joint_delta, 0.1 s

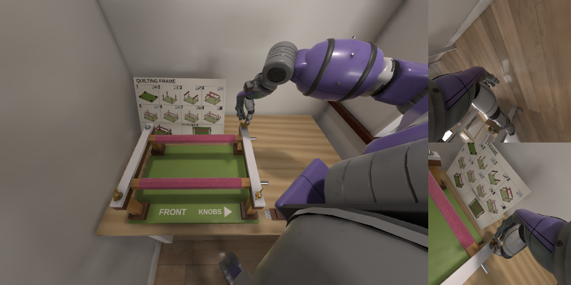R joints 136 99 -113 126 67 -72 47, 380 -401 979, -18 5 -98, 94 -28 -19, 17, tips 16 31 124, 23 63 125, 6 63 125, -10 40 66. L joints 15 26 -95 31 97 -33 74, -195 247 483, -64 -65 -40, 31 -70 64, 96, tips 15 12 123, 21 -106 124, 4 -106 125, -13 -107 122. Torso joints 446. Base. Head -40 50. Camera 139 -50 1326, 49 -42 -76, -64 -76 0

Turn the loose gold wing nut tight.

R484516522438663577099501t500500500i500499500m500500500r500500500 L500500500501499500501500 B500500500
